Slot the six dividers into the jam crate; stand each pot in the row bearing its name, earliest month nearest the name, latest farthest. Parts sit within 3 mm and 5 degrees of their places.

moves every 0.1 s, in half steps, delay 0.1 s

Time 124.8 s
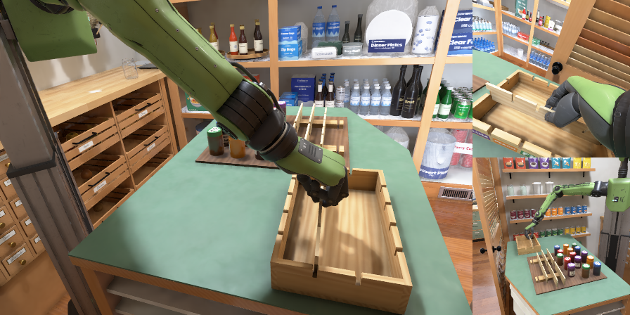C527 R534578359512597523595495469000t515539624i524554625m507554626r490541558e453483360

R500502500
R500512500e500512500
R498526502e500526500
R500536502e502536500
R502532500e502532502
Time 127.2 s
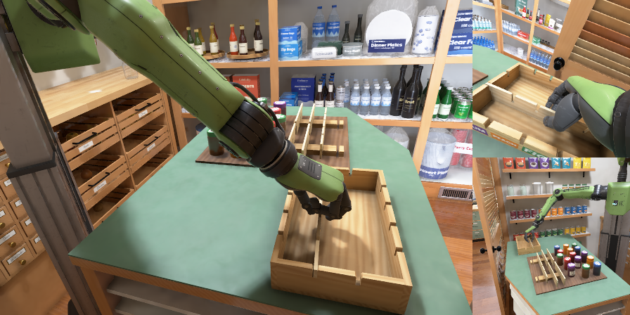C527 R534586359513597523595495469016t515531624i523562625m506563626r490540566e452490360

R500496500
R500484500e500482500
R498466500e502466500
R498450502e502454502
R498442502e502450502
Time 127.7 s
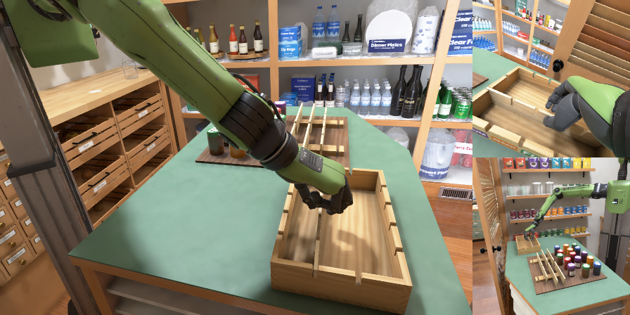C527 R534581358512597523595495469016t515531624i523562625m506563626r490540566e453487360

R498442502e502452502
R496448500e500454500
R494460501e498456498
R494478501e498472498
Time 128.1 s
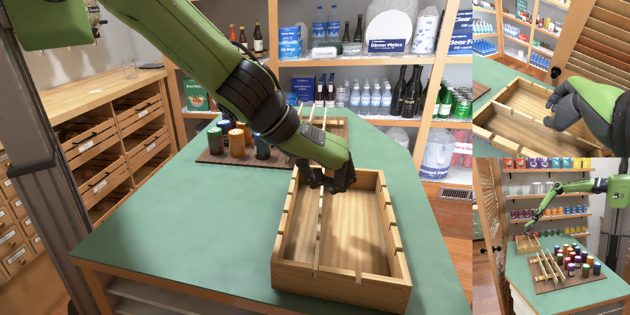C527 R535570358512597523595495469016t515531624i523562625m506563626r490540566e453477360

hold
hold
hold
hold
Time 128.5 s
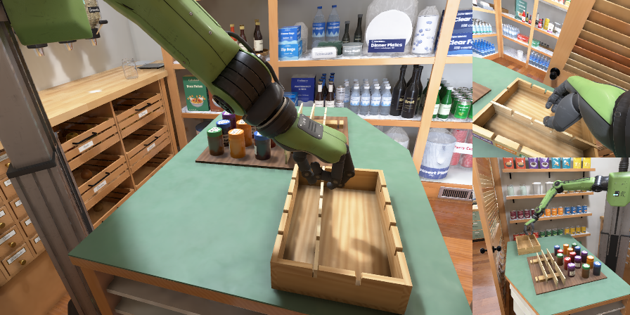C527 R534569359512597523595495468016t515531624i523562625m506563626r490540566e452473360

R503496514503500494500
R505494532507498487500
R511494555510498479500
R517494573513500471500
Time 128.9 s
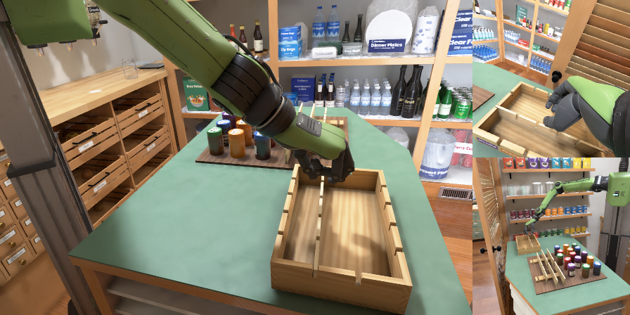C527 R535568363518595526595491469016t515531624i523562625m506563626r490540566e450475358

R524496586517502466500
R529500596517506468500
R534506601513510473500
R540510603512510477500
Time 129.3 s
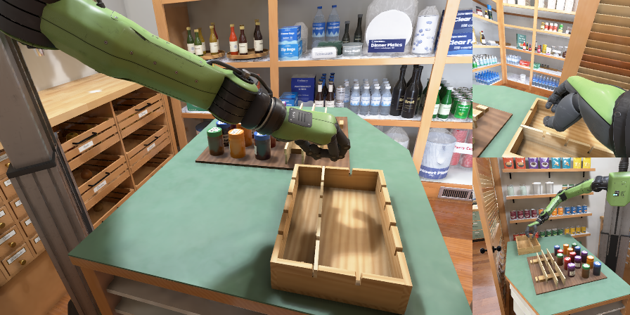C527 R541567381539586534590474464016t515531624i523562625m506563626r490540566e439494357

R542512603508510483500
R542512605507510489500
R542510605504510496500
R542508603500508500500
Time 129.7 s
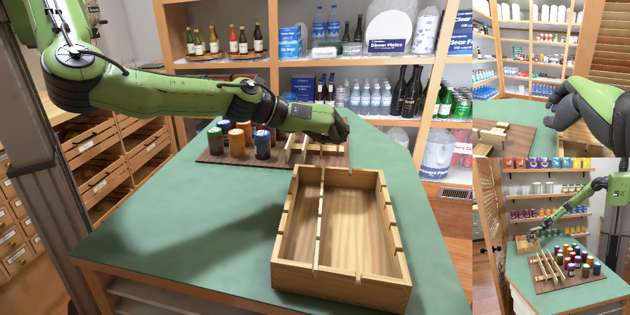C527 R550569402550579536584467456016t515531624i523562625m506563626r490540566e437520370

R538504603497506506500
R536504603495504511500
R532504605494502517500
R528506606492498521500
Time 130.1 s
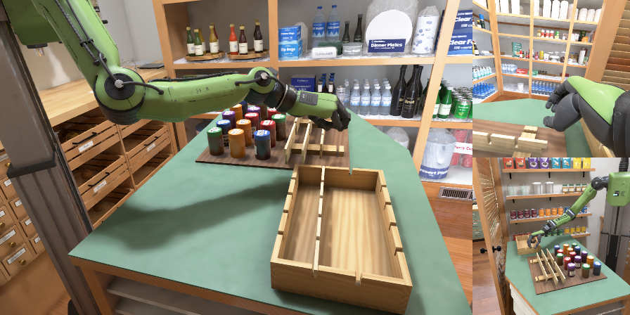C527 R558571424547582532583470453016t515531624i523562625m506563626r490540566e444535391

R522508606490494525500
R518512605489490527500
R511512599489486529500
R506512590489486527500
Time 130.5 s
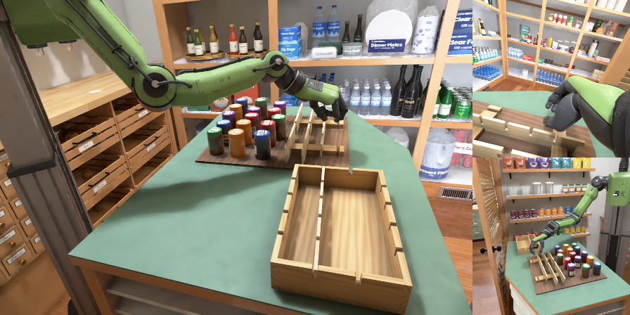C527 R562573446530592527590483459016t515531624i523562625m506563626r490540566e454538414

R500508568492486521500
R498504546493490515500
R498502522
R499500508500498502500
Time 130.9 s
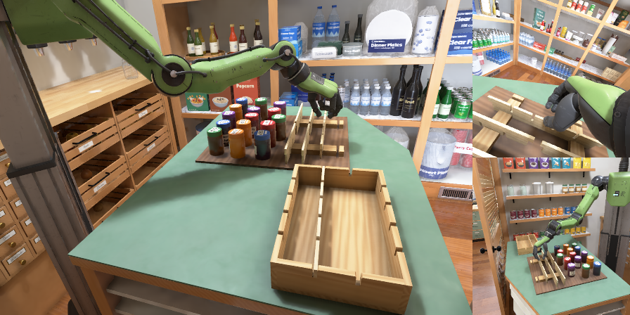C527 R562575458514596524594494468016t515531624i523562625m506563626r490540566e461534428

R500500500
hold
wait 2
R500512500
R500524498
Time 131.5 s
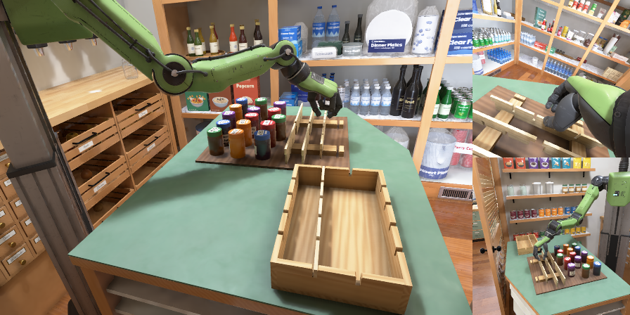C527 R562575459514596524595494468016t515531624i523562625m506563626r490540566e461534429

R500536500502500500500
R500538500
R498534500502500500500
R498526498
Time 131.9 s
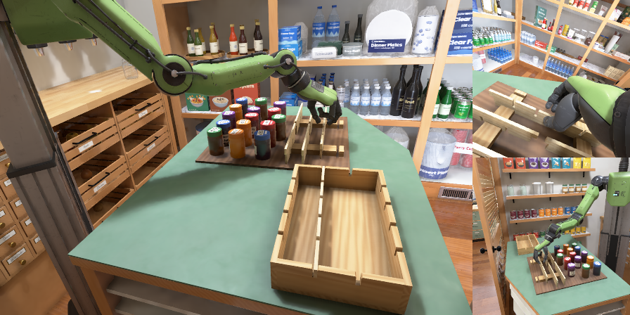C527 R562581459514596525595494468016t515531624i523562625m506563626r490540566e461534430

R500516498
R500506500
hold
hold
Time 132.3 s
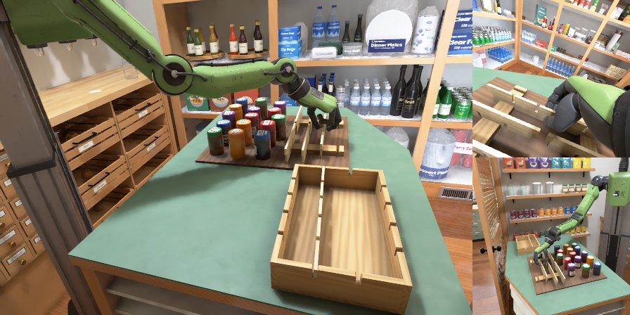C527 R562585458514596526595494468016t515531624i523562625m506563626r490540566e461534430

Rt500503500i500497500m500495499
Rt500504500i500496500m500494499
Ri500496500m500495500
Rt499504500i500496500m500496500
Rt499503500i500496500m500496500
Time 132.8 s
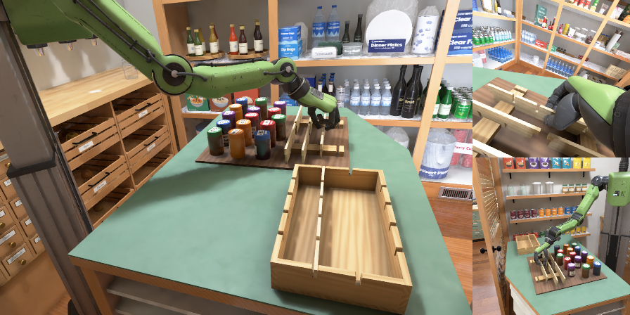C527 R562585458514596525595494468009t516535624i523559625m506558625r490540566e461534430

Rt500503500i500496500m500495500
Rt500504500i500495500m500495500
Rt500499500i500495500m500501500
Rt500504499i500499500m499498499
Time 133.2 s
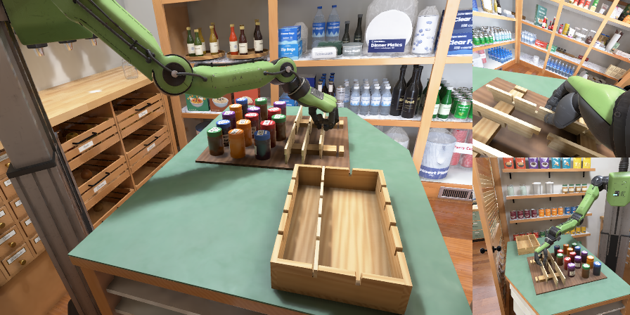C527 R562585458514596525595494468003t515537625i524555625m507554626r490540566e461534430

Rt501512496i499496498m499494497r500500498
Rt502521492i498493496m499490495r500500497
Rt503521491i498491495m499490494
Rt503521492i498490496m499489495r500500497
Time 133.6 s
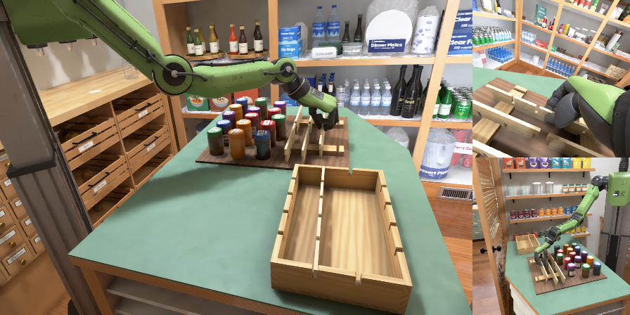C527 R562585458514596525595494468000t515538624i524553625m506554625r490540564e461534430

Rr500500497
Rt502520492m500489495
Ri497490496r500501497
hold
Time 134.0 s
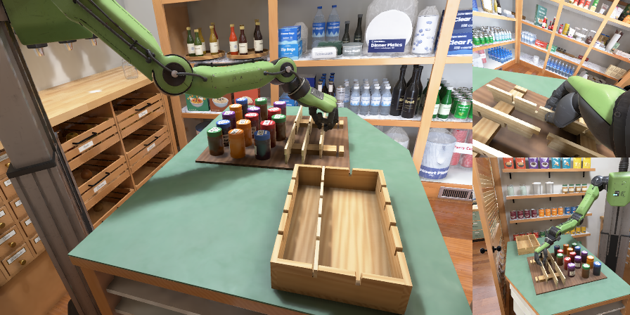C527 R562585458514596525595494468000t515539624i524553625m506554626r490540560e461534430

Rt504520492r500500498
hold
Rr500500499
hold
Rt503520492
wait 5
R500484502
R500464502500502500500
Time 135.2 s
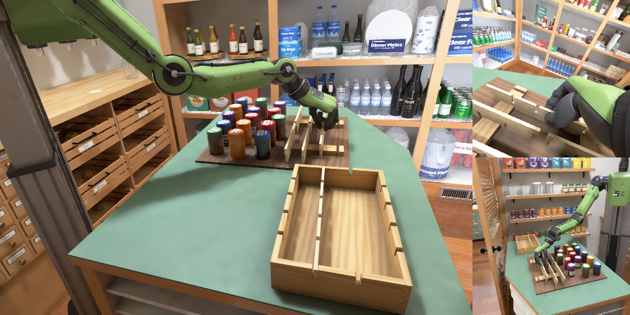C527 R562585458514596525595494468000t515539624i524553625m507554626r490541557e461534430

R500442500500502498500
R498428500498504498500
R498420500
R500424500498504500500
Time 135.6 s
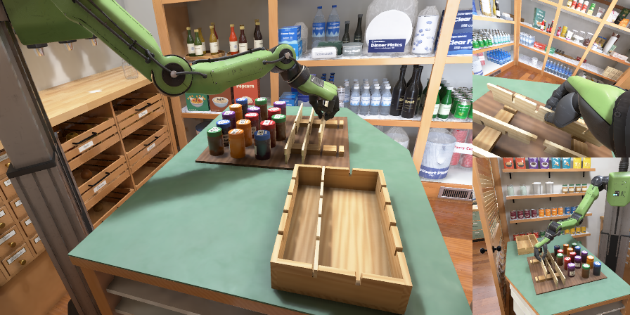C527 R562575458515596525594493467000t516539624i524553625m507553625r490541557e461534429

R500442502
R500460502
R500480502
hold
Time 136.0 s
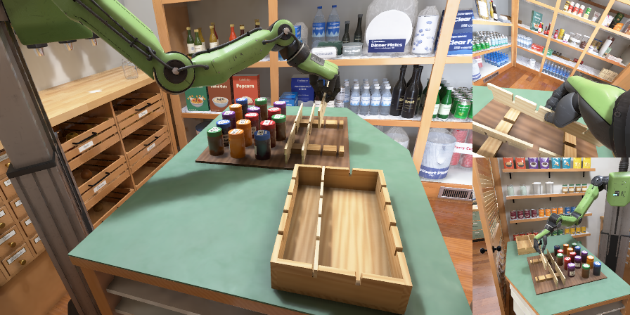C527 R562562458516596524593493465000t516539624i524553625m507553625r490541557e463533428

hold
hold
B500500501
B500500510
B500500527
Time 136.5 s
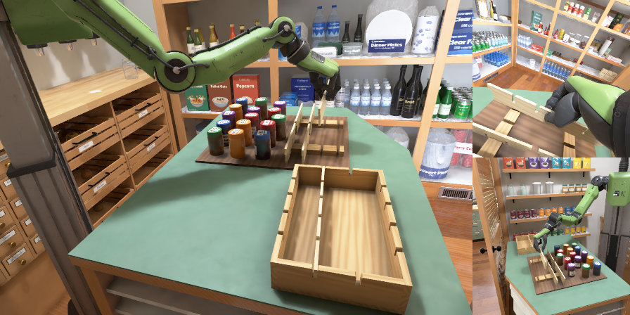C527 R562561459516596523594493465000t516539624i524553625m507553625r490541557e463532428

B500500545
R499500506 B500500559
B500500566
B500500566
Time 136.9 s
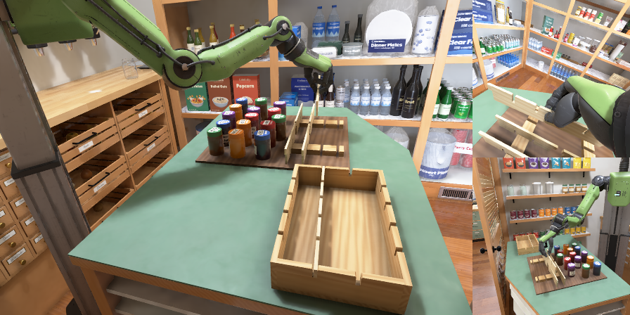C527 R561561480513596525597493476000t516539624i524553625m507553625r490541557e466532439

B500500558
R500498498 B500500545
B500500528
R502500498
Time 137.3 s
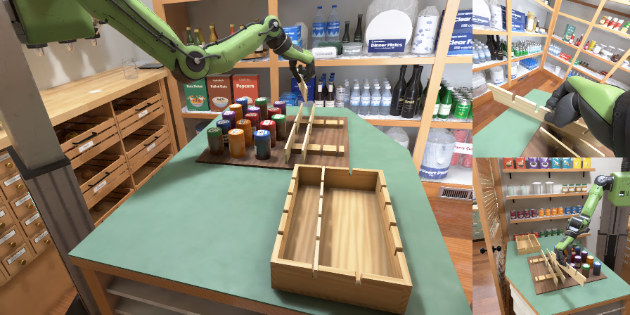C527 R554561512509596527600493493000t516539624i524553625m507553625r490541557e468532456

R502500496
hold
hold
hold
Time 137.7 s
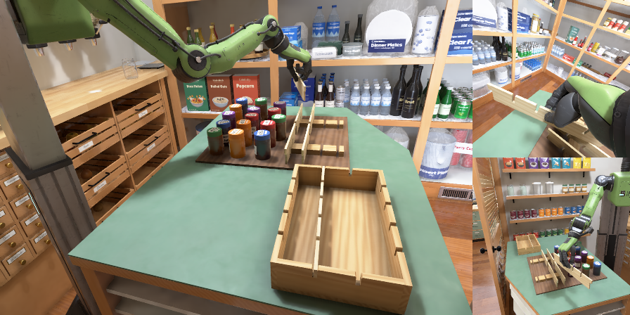C527 R554561515508596527600493495000t516539624i524553625m507553625r490541557e468532457

hold
R506504481500504498500
R516508456500510496500
R525510429499516494500
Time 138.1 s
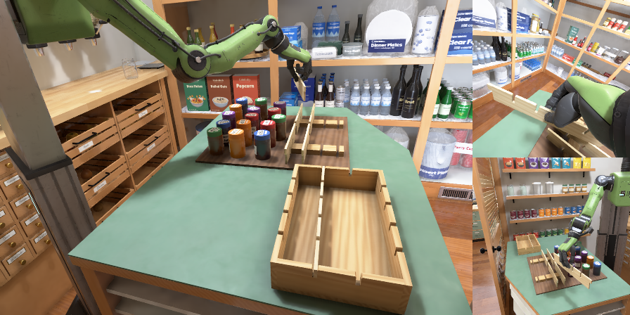C527 R554562514509596527600493494000t516539624i524553625m507553625r490541557e468533456

R532512413501520494500
R533512400501520490500
R532510396499518488500
R532508394497516488500
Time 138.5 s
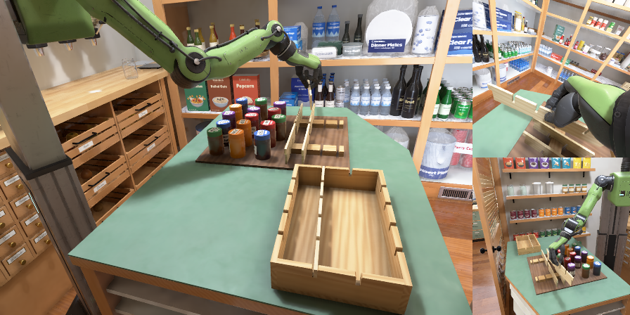C527 R560564497517595526597488481000t516539624i524553625m507553625r490541557e469533445

R530506395497514486500
R528506393497512484500
R526504393497508484500
R522504391495506484500
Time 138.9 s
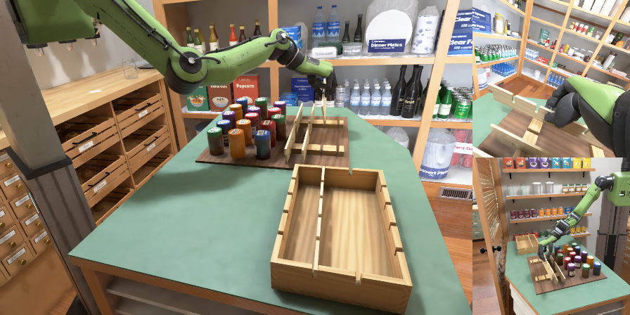C527 R567566475529593522593478472000t516539624i524553625m507553625r490541557e469532429

R520502392495502484500
R516500390495500484500
R514500388495496484500
R510500389497494486500
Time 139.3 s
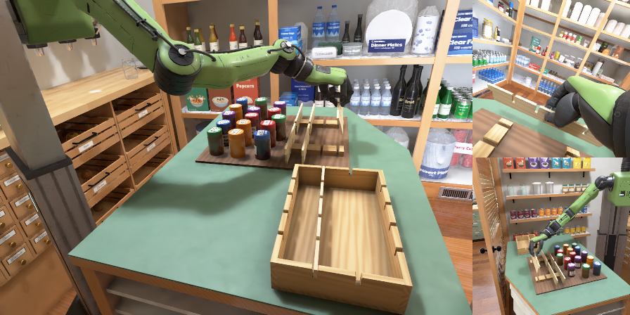C527 R572566453539590518590467471000t516539624i524553625m507553625r490541557e468526411

R506500389497490490500
R500500390497488494500
R495500388498486498500
R493500388498486502500
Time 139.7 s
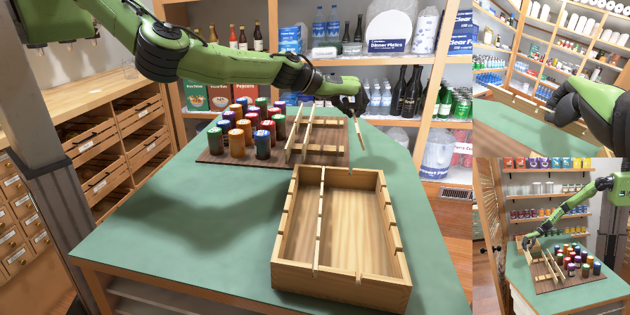C527 R573567429545587518589459478000t516539624i524553625m507553625r490541557e466514394

R490498390501486508500
R486498391501488512500
R482496391500490516500
R478496392500494518500
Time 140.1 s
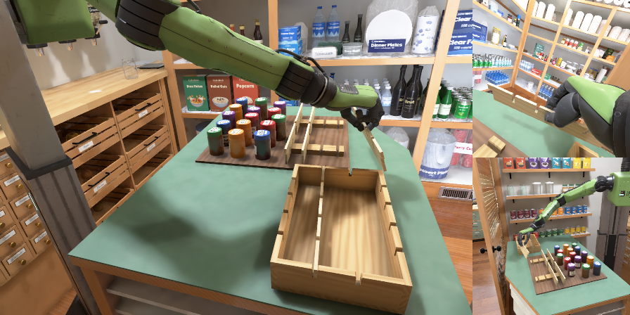C527 R571567406539589523592463487000t516539624i524553625m507553625r490541557e467499384

R474494394500498520500
R468500397502504520500
R462504399502508520500
R454510400502512520500
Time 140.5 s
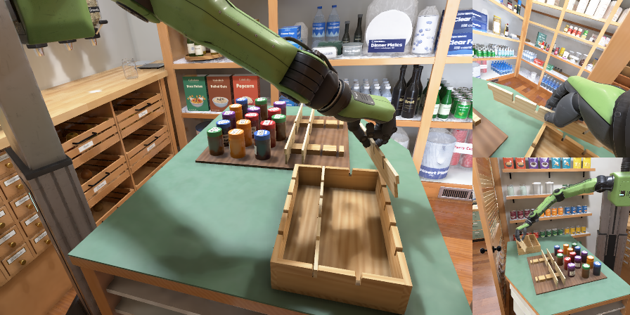C527 R565566384526593524596476488000t516539624i524553625m507553625r490541557e468489381

R451512404502514518500
R447516411503516516500
R446516419503518514500
R456514436501514512500
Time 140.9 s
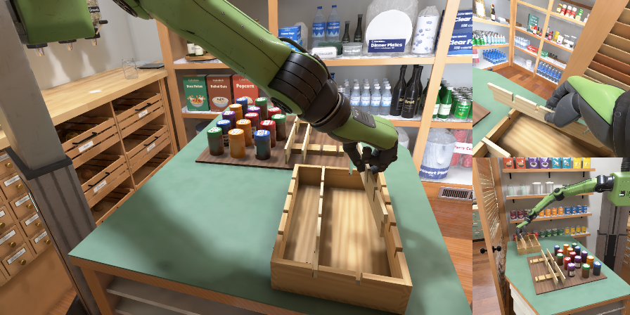C527 R555569364516595525597489479000t516539624i524553625m507553625r490541557e466488379

R468508457501510508500
R484504479500506504500
hold
hold
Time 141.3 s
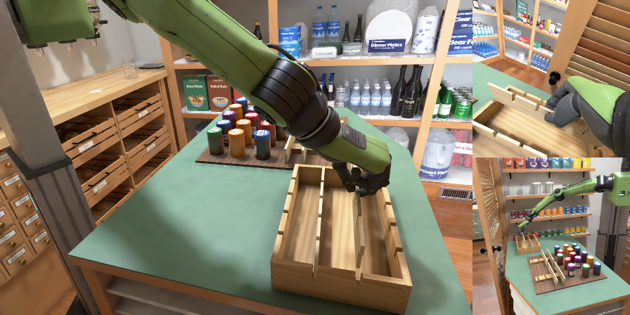C527 R548571354512596525595495471000t516539624i524553625m507553625r490541557e464489377

hold
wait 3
R500498502
hold
hold
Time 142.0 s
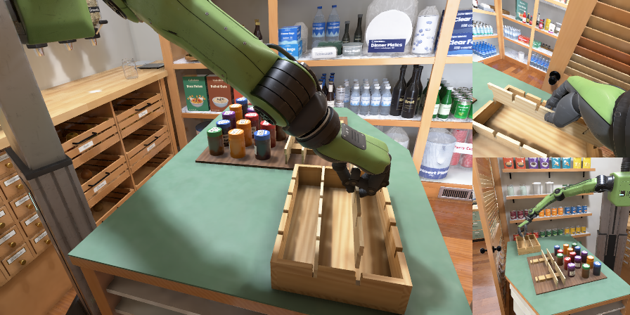C527 R548571354512596525595495471000t516539624i524553625m507553625r490541557e464488377

hold
R500498500500498498500
hold
R500498500500498498500
hold
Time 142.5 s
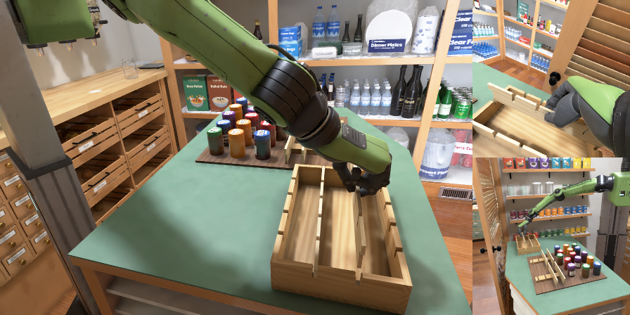C527 R548571354513596525596495472000t516539624i524553625m507553625r490541557e464489377

hold
R498502500
R500510500e500510500
R500524500e500526500
R500536500e500536500
